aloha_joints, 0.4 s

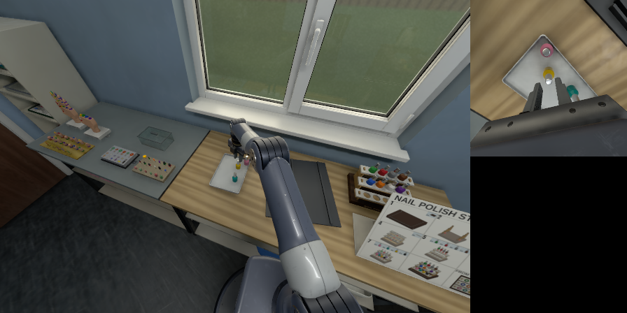R joints -34 77 31 0 71 61, 608 365 92, 0 0 -100, -45 -89 0, 28. Torso joints 547. Base. Camera 16 180 810, 63 21 -75, 32 -95 0
[-0.589, 1.347, 0.549, -0.006, 1.245, 1.058, 0.26, 0.547, 0.000, 0.000, 0.000]

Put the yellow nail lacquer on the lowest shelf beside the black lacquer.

[-0.588, 1.397, 0.535, -0.006, 1.208, 1.057, 0.26, 0.547, 0.000, 0.000, 0.000]
